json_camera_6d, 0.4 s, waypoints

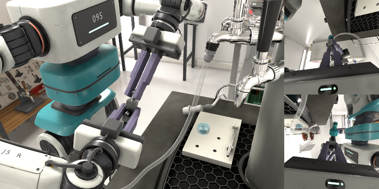R -31 42 612, 24 -38 89, -95 -27 14, 26. L -20 -3 604, -40 91 -10, 83 32 -45, 13. Base. Camera 1417, -7 -84 -54
{"right": {"position": [-0.031, 0.042, 0.612], "rotation": [-0.191, 0.883, 0.429, -0.952, -0.274, 0.140], "gripper": 0.026}, "left": {"position": [-0.020, -0.003, 0.604], "rotation": [0.376, 0.265, 0.888, 0.835, 0.319, -0.449], "gripper": 0.013}, "base": [0.000, 0.000, 0.000]}

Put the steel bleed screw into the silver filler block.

{"right": {"position": [-0.030, 0.043, 0.613], "rotation": [-0.193, 0.885, 0.424, -0.951, -0.276, 0.141], "gripper": 0.000}, "left": {"position": [-0.020, -0.004, 0.603], "rotation": [0.378, 0.265, 0.887, 0.834, 0.320, -0.450], "gripper": 0.023}, "base": [0.000, 0.000, 0.000]}
